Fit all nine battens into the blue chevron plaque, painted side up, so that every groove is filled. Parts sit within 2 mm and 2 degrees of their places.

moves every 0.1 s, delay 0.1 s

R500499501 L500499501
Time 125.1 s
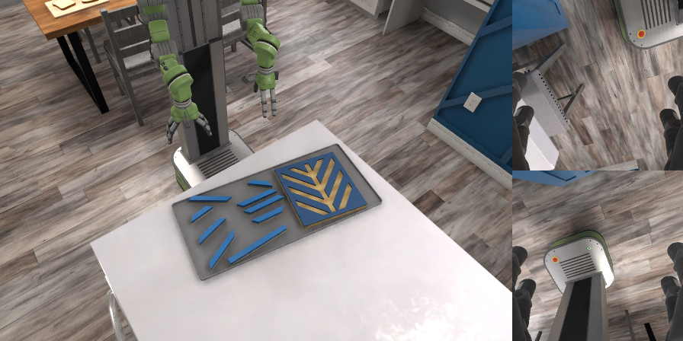C553 R442757494500600500404500474126t518426647i518574647m482574647r482426647e418720563 L513757537499600499478501597126t518574647i518426647m482426647r482574647e501711612

hold
Re500505499 Le500499500
Rt500502500i500498500m500498500r500502500 Lt500498500i500502500m500502500r500498500
R500492501t500508500i500492500m500492500r500508500 L499493501t500492500i500508500m500508500r500492500
R501484500499501500500t500512500i500488500m500488500r500512500 L501483501500501500500t500488500i500512500m500512500r500488500e501497496
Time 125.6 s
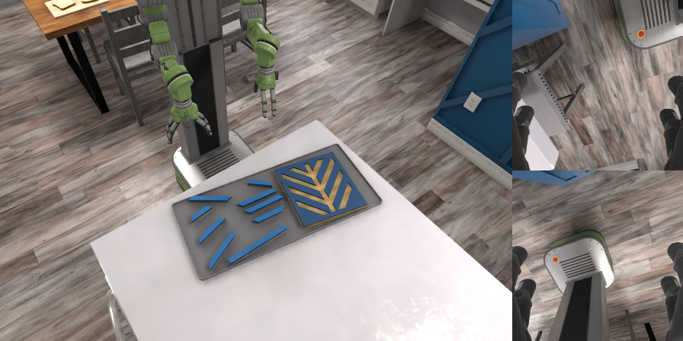C553 R442756494500600500404500474126t518427647i518572647m482572647r482428647e418720562 L513757537499600499478501597126t518573647i518427647m482427647r482573647e501711612

R508479498496506499500t500511500i500489500m500489500r500511500 L510476500500506501500t500489500i500511500m500511500r500489500e503494492
R516479495493513498500t500508499i500489499m500489499r500511499 L522474499499512503500t500492500i500511500m500511500r500489500e506490488
R525483491490519498500t500506500i500489500m500489500r500511500e505501494 L536480497499519505500t500494500i500511500m500511500r500489500e511489482
R531490489488524499500t500505500i500489500m500489500r500511500e507504493 L547488495500525506500t500495500i500511500m500511500r500489500e518489476
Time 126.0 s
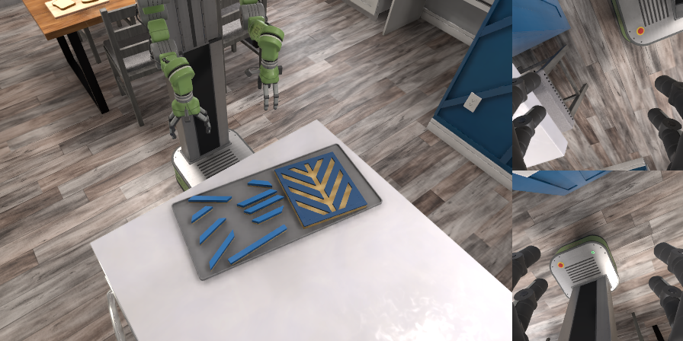C553 R445749492501600494402500482104t518440647i518559647m482559647r482441647e419719561 L517748537497600499486501599104t518560647i518440647m482440647r482560647e502708609

R534494488487526500500t500506500i500488500m500488500r500512500e509505493 L554494494501529506500t500495500i500511500m500511500r500489500e524486472
R535497488486526501500t500507500i500489500m500489500r500511500e513507490 L556497494501530506500t500493500i500511500m500511500r500489500e528481470
R536497488486527502500t500508500i500489500m500489500r500511500 L556498493501530506500t500492500i500511500m500511500r500489500
R536498489486527503500t500509500i500488500m500488500r500512500 L556499493502530506500t500491500i500512500m500512500r500488500
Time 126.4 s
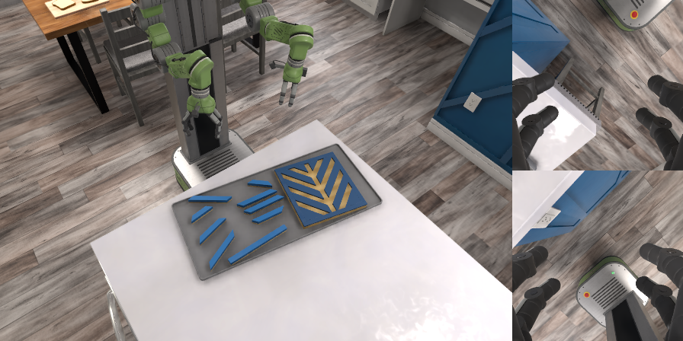C553 R460746486494597475402499522080t518449647i518544647m482544647r482456647e425721556 L541745533486599504529500596081t518552647i518455647m482455647r482545647e514700595

R536498489486527505500t500509500i500488500m500488500r500512500 L555499493503530505500t500491500i500512500m500512500r500488500
R537498489487526506500t500509500i500488500m500488500r500512500 L555498493503530505500t500491500i500512500m500512500r500488500
R538498489488526507500t500509500i500488500m500488500r500512500 L555498492504530504500t500492500i500512500m500512500r500488500e542475463
R538499489488526508500t500512500i500488500m500488500r500513500e548480478 L555498492505530504500t500490500i500513500m500513500r500488500e542481462
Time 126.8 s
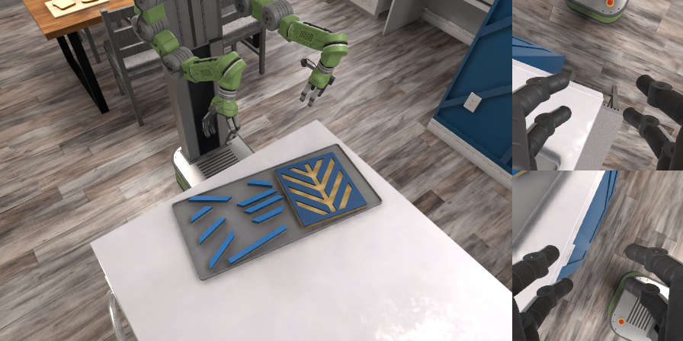C553 R475745480473589464418499557055t518460647i518531647m482531647r482469647e440718547 L564745530481597515566501575056t518541647i518469647m482469647r482531647e531688579

R538499489489526509500t500512500i500494500m500494500r500506500e552471477 L553498494505530503500t500488500i500507500m500507500r500489500e539486465
R537499489490525509500t500512500i500494500m500494500r500506500e555463475 L550498497505531502500t500488500i500506500m500506500r500494500e535488469
R534498490492523509500t500512500e555457473 L545499501506531502500t500487500i500504500m500504500r500496500e529490474
R530499492494520508500t500507498i500487496m500487496r500513496 L541499505506530501500t500496499i500507498m500507498r500494498
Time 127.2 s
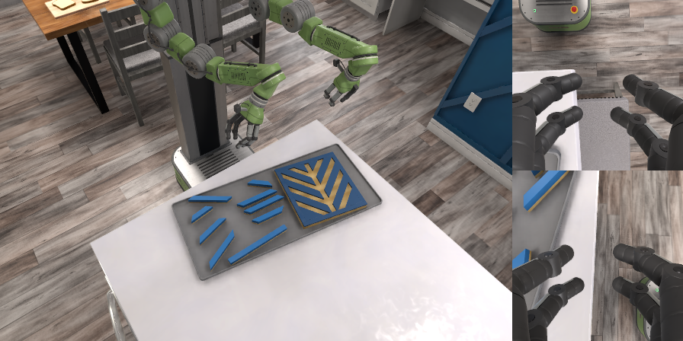C553 R489745475451580465441499581034t518472647i518522647m482522647r482478647e456708539 L584744528484594529589501546035t518529647i518478647m482478647r482521647e543683569

R524498493495517507500t500501500i500498500m500498500r500502500 L538498508506530500500t500487495i500521492m500521492r500480492
R519498493497514506500t500502499i500497499m500497499r500503499 L535498510506530499500t500496500i500501500m500501500r500500499
R514499495498510504500t500513497i500486495m500486495r500514495 L531499513507531499500t500491498i500509497m500509497r500491497
R510498496499507502500t500500501i500503501m500503501r500497501 L528499516507531498500t500502502i500490504m500490504r500510504
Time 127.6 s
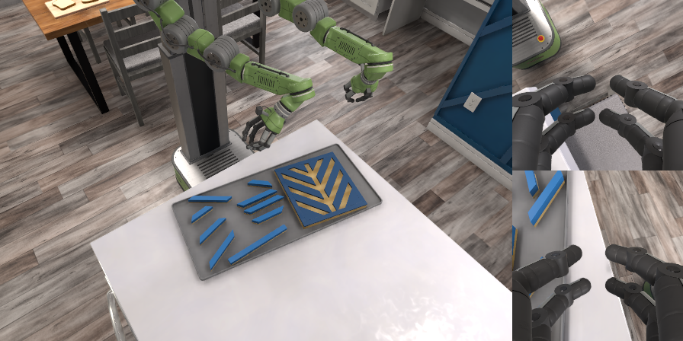C553 R500745471432569476466499594021t518479646i518516646m482516646r482485646e479691527 L603744531499590543600501501011t518517645i518489644m482489644r482511643e552676562

R504498499499504501500t500499502 L525499519507530497500
Rt500495502e505494496 L522499522507530497500e489533514
L519498525507530496500i500496501m500496501r500504501
L517499528507530496500
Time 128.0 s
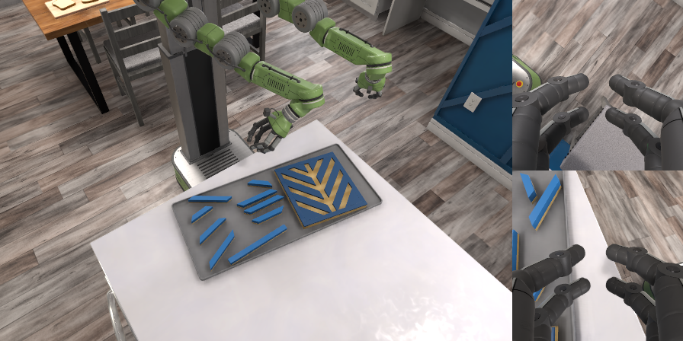C553 R503745470429567479471500596020t518481647i518517646m482517646r482483646e482687524 L614743538518586547593500464019t518518646i518483647m482483647r482517646e550682565

L516499529506530495500
L515500530506529494500
L514500531506529494500
L514499531505529494500
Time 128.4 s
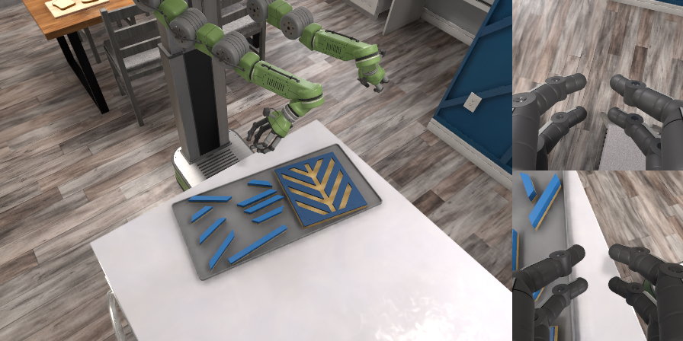C553 R503745470429568479471500596022t518481647i518519647m482519647r482482647e482687524 L623743549543581541570499428021t518519646i518481647m482481647r482518647e541697578

L513499532504529493500
L512499532503529493500
L511500530503527493500
L510500526502523494500
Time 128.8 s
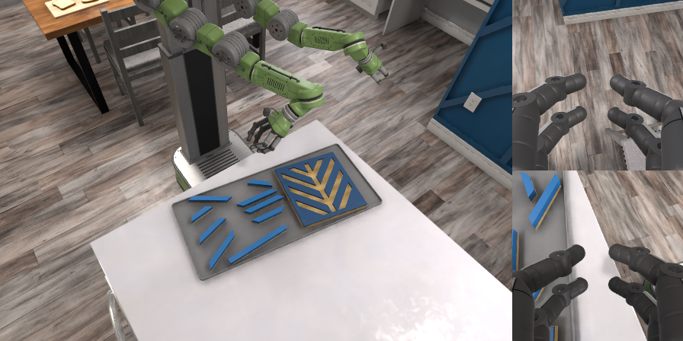C553 R503745470429568479471500596022t518481647i518519647m482519647r482482647e482687524 L630743561563574522534499406021t518519646i518481647m482481647r482519647e530708595

L508500521501519495500
L507499518501516495500
L505500514501512496500
L503499510500509497500
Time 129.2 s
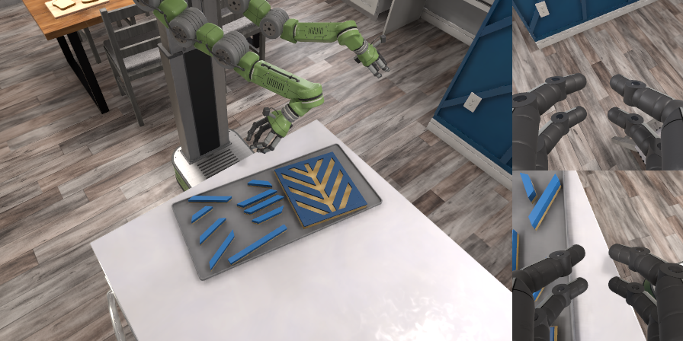C553 R503744470430568478471500596022t518481647i518519647m482519647r482482647e482687524 L635743571573568502503500400021t518519646i518481647m482481647r482519647e522714607

hold
L499499502
L498499501500500500500
hold
hold
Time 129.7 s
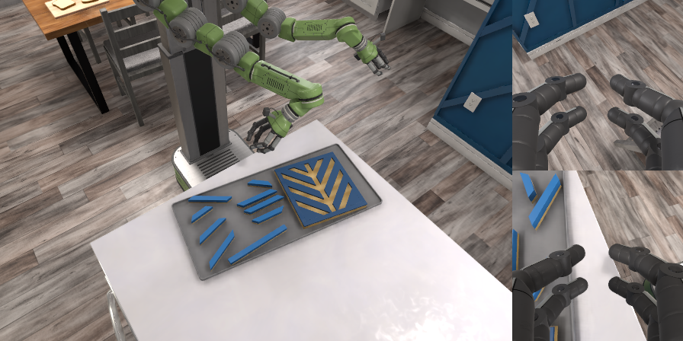C553 R503744470430568478471500596022t518481647i518519647m482519647r482482647e482688524 L636743573574567498497500400021t518519646i518481647m482481647r482519647e521715609

hold
hold
hold
L497498500
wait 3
B501498501
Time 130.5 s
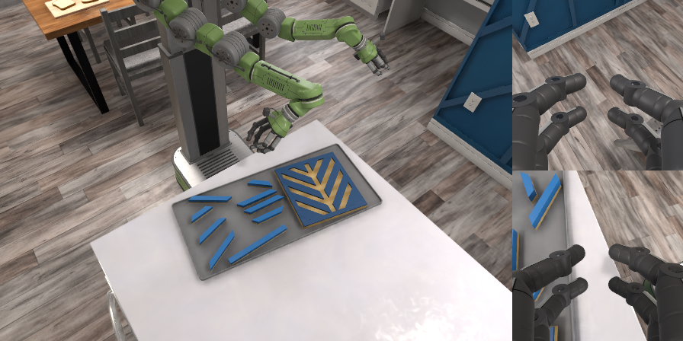C553 R503745470430568478471500596022t518481647i518519647m482519647r482482647e482688524 L635742573574567498497500400021t518519646i518481647m482481647r482519647e521715609

B505493503
B511485507
B517476512
B522468516
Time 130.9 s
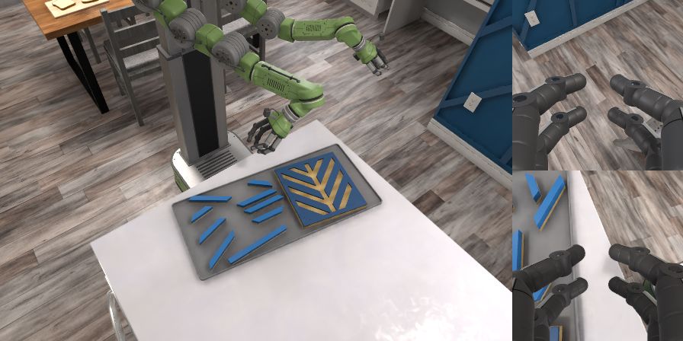C553 R503744466430567477469500595022t518481647i518519647m482519647r482482647e481688519 L634743571574567499499499400021t518519646i518481647m482481647r482519647e519715604

B527460519
B531455521
B535450523
L499499502 B538446526
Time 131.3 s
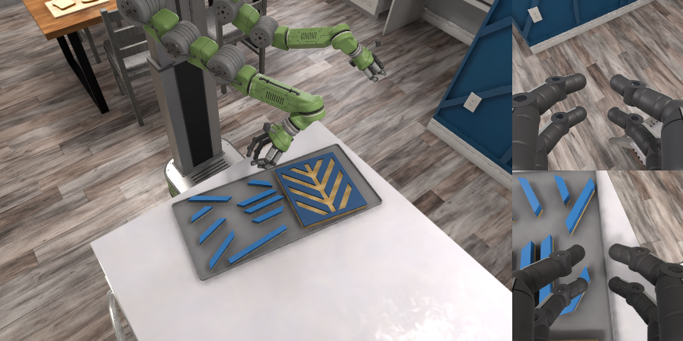C553 R503745448432568473463500593022t518481647i518519647m482519647r482482647e479688500 L627742560574567504505500400021t518519646i518481647m482481647r482519647e511715587

B540443528
B541442528
B542441528
B542442528
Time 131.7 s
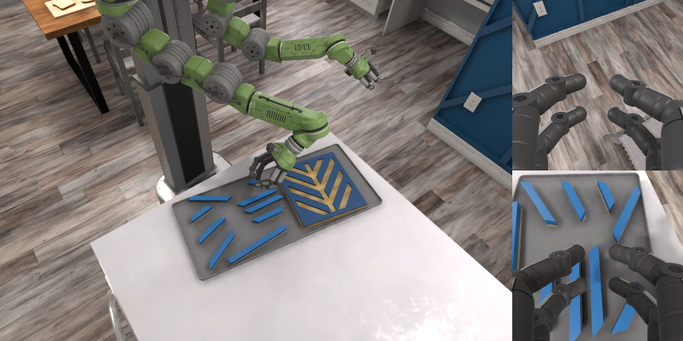C553 R506744426434568468456500590022t518481647i518519647m482519647r482482647e477688476 L621742548574567510513500401021t518519646i518481647m482481647r482519647e502715565

B540444527
B537447525
B534451524
B531457521
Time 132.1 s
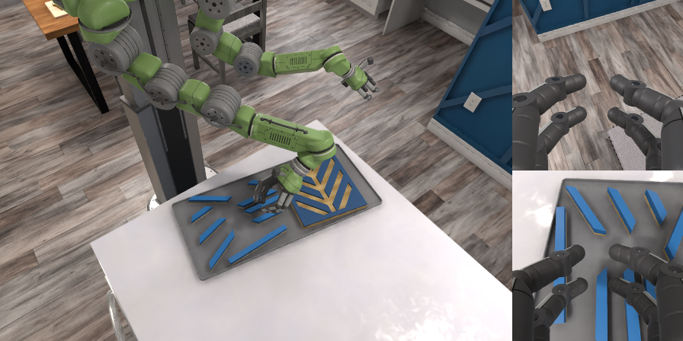C553 R510745404437568463449500586022t518481647i518519647m482519647r482482647e477687453 L615742535573567515520500402021t518519646i518481647m482481647r482519647e495715544

B526463518
B521470514
B515477511
B510486507
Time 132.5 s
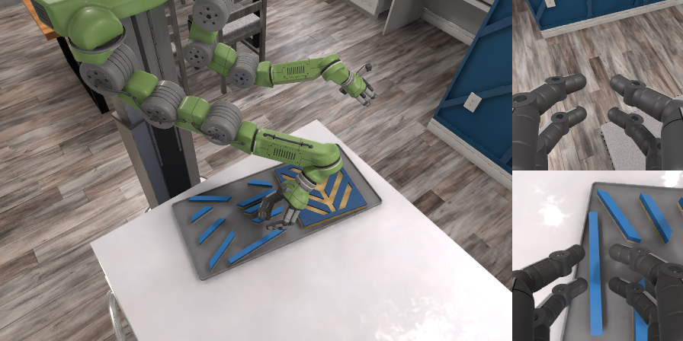C553 R513745392438568460446500584022t518481647i518519647m482519647r482482647e478687439 L612742527572567518525500403021t518519646i518481647m482481647r482519647e492715531

hold
hold
hold
hold
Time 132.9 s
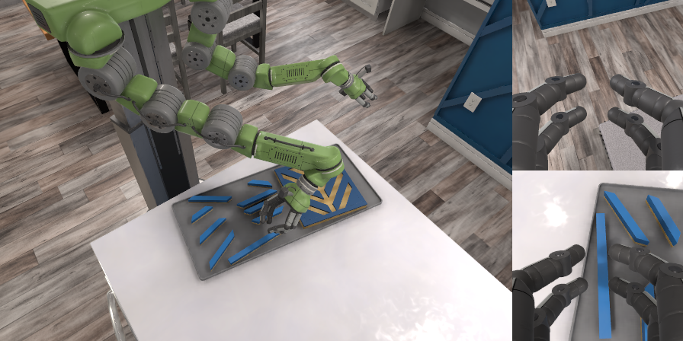C553 R514744392438568460445500584022t518481647i518519647m482519647r482482647e479688438 L612742528572567519525500403021t518519646i518481647m482481647r482519647e492715530

hold
hold
hold
hold
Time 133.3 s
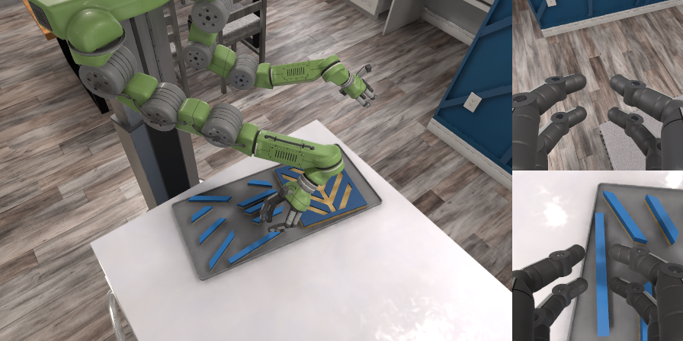C553 R514745392438568460445500584022t518481647i518519647m482519647r482482647e479688438 L612742527572567519525500403021t518519646i518481647m482481647r482519647e492715530

hold
hold
R493503499
R488509495
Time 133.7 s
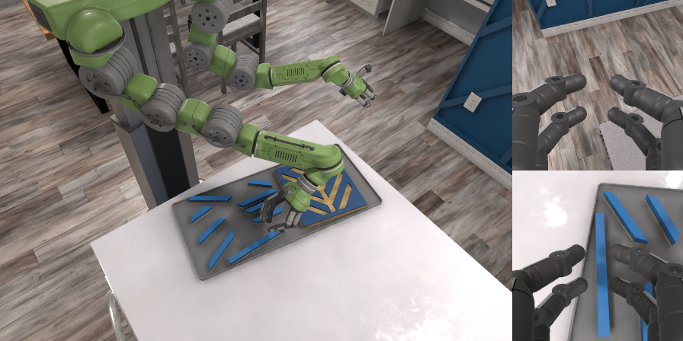C553 R513745392439568459445500584022t518481647i518519647m482519647r482482647e478688438 L612743528572567519525500403021t518519646i518481647m482481647r482519647e492715530

R483517492
R480520491
R480520492e486517498 Le502501500
R483517493
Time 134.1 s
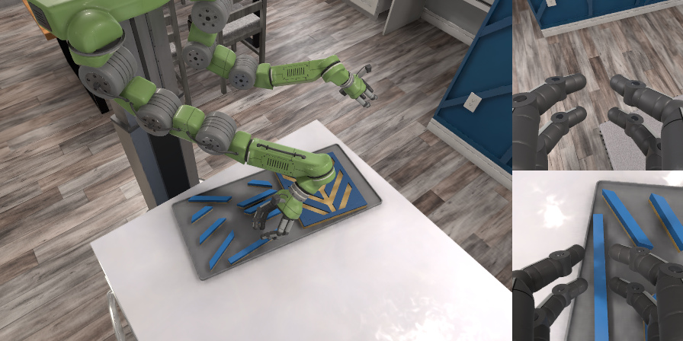C553 R507752389438568460445500584022t518481647i518519647m482519647r482482647e474695437 L612742527572567519525500403021t518519646i518481647m482481647r482519647e492715530

R486513495
R489509496500499500500
R494504498
hold
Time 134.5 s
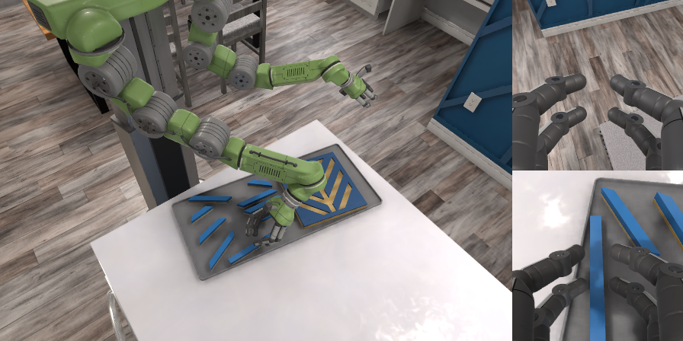C553 R503757387439568459445500583022t518481647i518519647m482519647r482482647e469700437 L612742527572567519525500403021t518519646i518481647m482481647r482519647e492715530

hold
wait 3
R496498500
hold
hold
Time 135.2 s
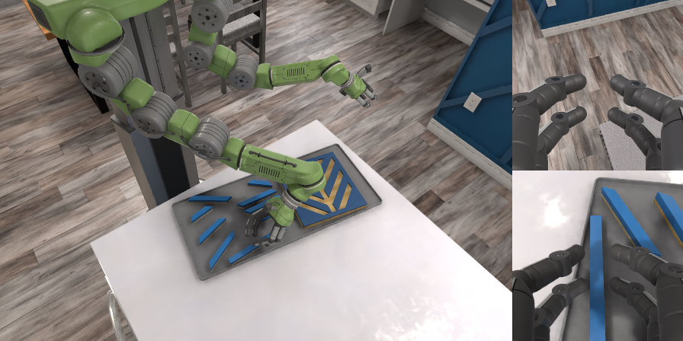C553 R502757387439568459444500583022t518481647i518519647m482519647r482482647e468701437 L612742527572567519525500403021t518519646i518481647m482481647r482519647e492715530

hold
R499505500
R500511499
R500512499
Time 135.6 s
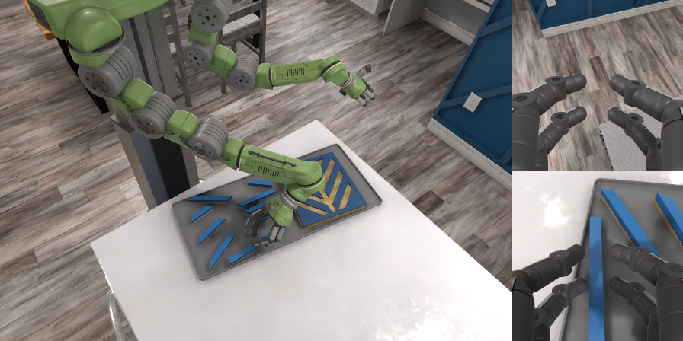C553 R502758387439568459445500583022t518481647i518519647m482519647r482482647e469701437 L612742527572567519525500403021t518519646i518481647m482481647r482519647e492715530

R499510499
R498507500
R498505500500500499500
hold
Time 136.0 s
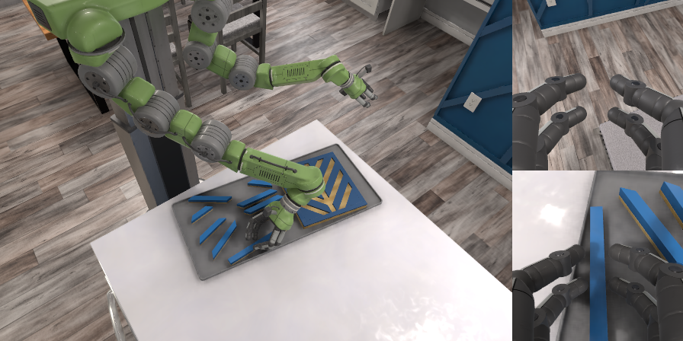C553 R503762386438567459445500583022t518481647i518519647m482519647r482482647e470702436 L612743527572567519525500403021t518519646i518481647m482481647r482519647e492715530

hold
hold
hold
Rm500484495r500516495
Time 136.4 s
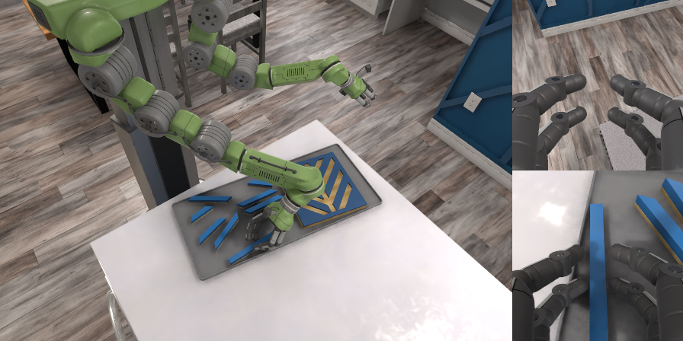C553 R503763386439568459445500583022t518481647i518519647m482519647r482482647e470702436 L612742527572567519525500403021t518519646i518481647m482481647r482519647e492715530

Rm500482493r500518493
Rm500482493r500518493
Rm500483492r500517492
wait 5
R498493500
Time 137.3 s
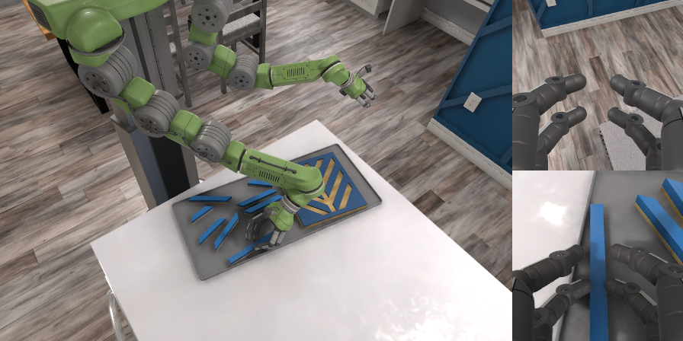C553 R503763386439568459445500583022t518481647i518519647m482514645r482486645e470702436 L612742527572567519525500403021t518519646i518481647m482481647r482519647e492715530

R498486501
R500477503500499500500
R504472507500496500500
R515474518500487500500
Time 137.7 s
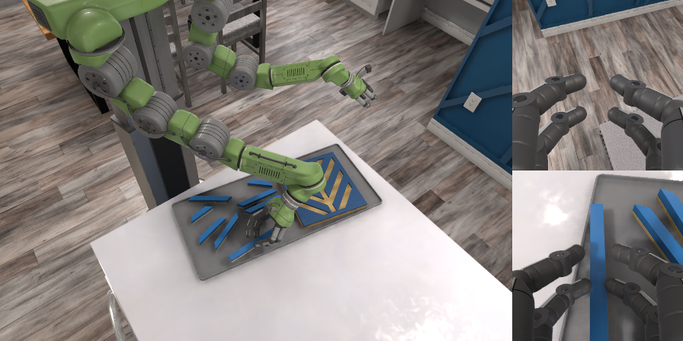C553 R504755387440568458443501582022t518481647i518519647m482514645r482486645e469700438 L612742527572567519525500403021t518519646i518481647m482481647r482519647e492715530

R526481530500479500500
R535490538500474500500
R538495541500471500500 L499499500
R539499542500470500500
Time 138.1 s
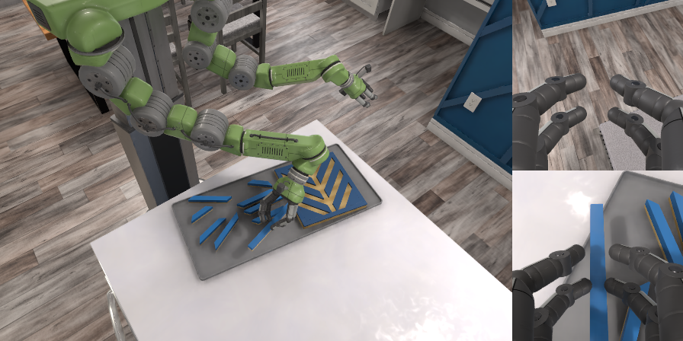C553 R519750401458568440418500557022t518481647i518519647m482514645r482486645e468702450 L612742527572567519525500403021t518519646i518481647m482481647r482519647e492715530

R539500542500470500500
R539499542500470500500
R539499541500470500500
R537499540500470499500
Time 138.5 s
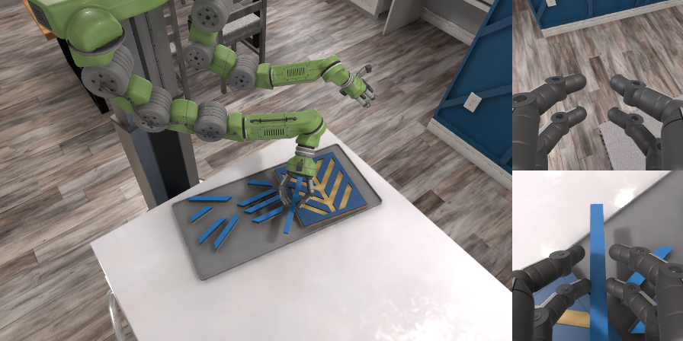C553 R537750418486568428402499518022t518481647i518519647m482514645r482486645e468705461 L612742527572567519525500403021t518519646i518481647m482481647r482519647e492715530

R535499538501472499500
R532500534501475499500
R528500528500479499500
R523501523500482499500
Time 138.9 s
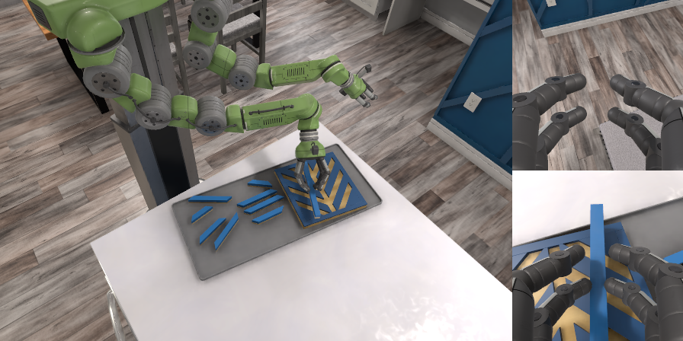C553 R552750432513568427402500482022t518481647i518519647m482514645r482486645e467707467 L612742527572567519525500403021t518519646i518481647m482481647r482519647e492715530

R518502519501485499500
R512504514501489499500
R507505509500493499500
R503503504500496500500
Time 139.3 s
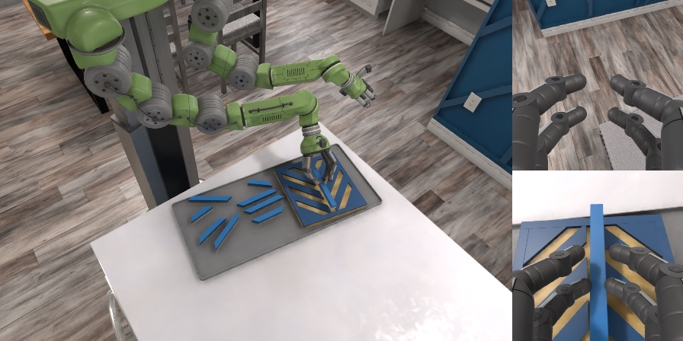C553 R558752438524568431406500467022t518481647i518519647m482514645r482486645e467707469 L612742527572567519525500403021t518519646i518481647m482481647r482519647e492715530

R500501501
hold
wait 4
R498499499
hold
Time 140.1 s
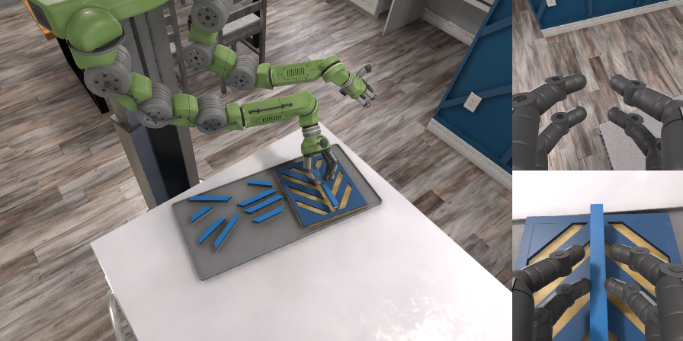C553 R559752438526568431406500465022t518481647i518519647m482514645r482486645e467708469 L612742527572567519525500403021t518519646i518481647m482481647r482519647e492715530

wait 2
R498502500502500500500
R498505501503500501500
R498507501503500501500
R498507500
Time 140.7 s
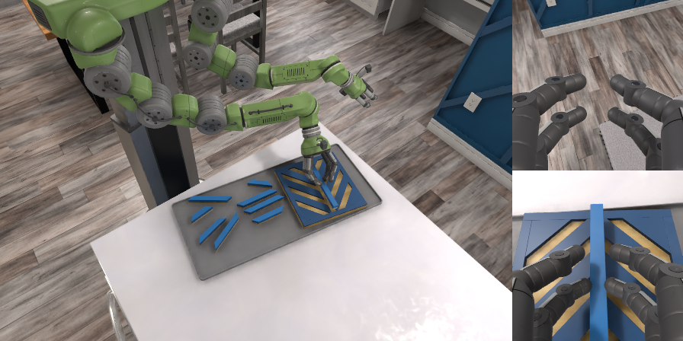C553 R559754439525570433406500465022t518481647i518519647m482514645r482486645e467708468 L612742527572567519525500403021t518519646i518481647m482481647r482519647e492715530

R498507499501500500500
R499505500
R499502499
R499501498499500499500
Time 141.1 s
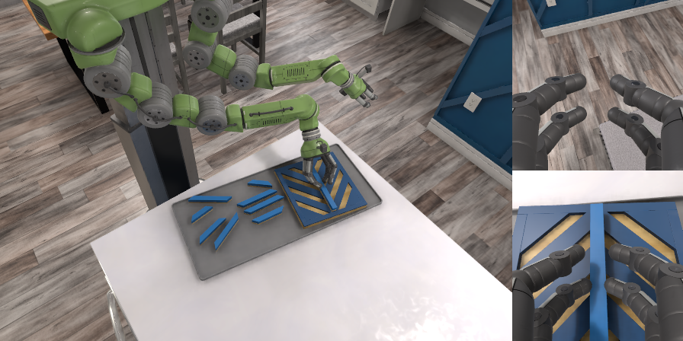C553 R559757438525571434406500465022t518481647i518519647m482514645r482486645e467708468 L612742527572567519525500403021t518519646i518481647m482481647r482519647e492715530

R499502497498500499500
R499503499498500499500
R498502500498500499500
R498503500498500499500
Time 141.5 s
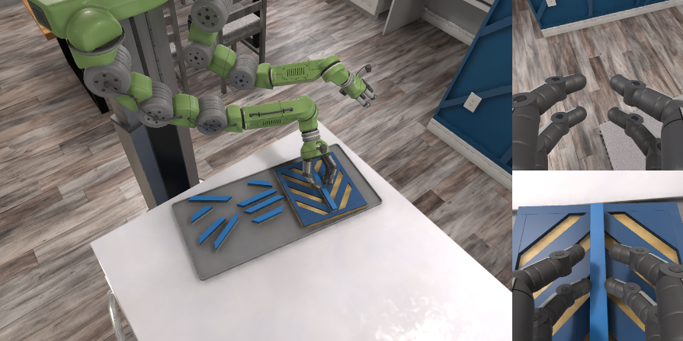C553 R559758438526569432406500465022t518481647i518519647m482514645r482486645e467708469 L612742527572567519525500403021t518519646i518481647m482481647r482519647e492715530

hold
hold
hold
Rm500508500r500492500
Rm500509499r500491499
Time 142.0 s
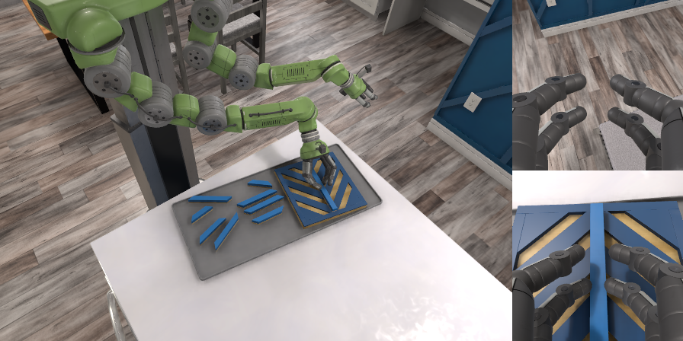C553 R559759438526568431406500465022t518481647i518519647m482514645r482486645e467709469 L612742527572567519525500403021t518519646i518481647m482481647r482519647e493715530

hold
Rm500506500r500494500
Rm500499501r500501501
R498499501m500497502r500503502
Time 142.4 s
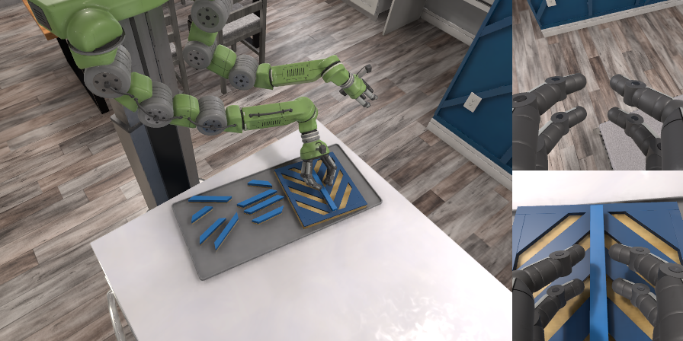C553 R559759438526568431406500465022t518481647i518519647m482523644r482478644e467709469 L612742527572567519525500403021t518519646i518481647m482481647r482519647e492715530

Rm500496502r500504502
Rm500497501
hold
Rr500501500
hold
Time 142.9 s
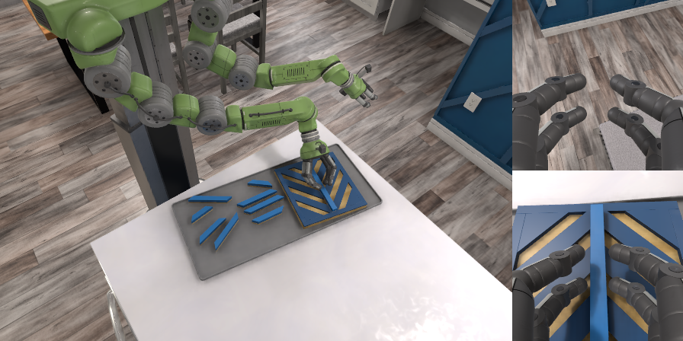C553 R559759438526568431406500465022t518481647i518519647m482518646r482482647e467709469 L612742527572567519525500403021t518519646i518481647m482481647r482519647e492715530

hold
R498491500
R497482499
R494471493500501500500
R489467485500502500500 L497499499
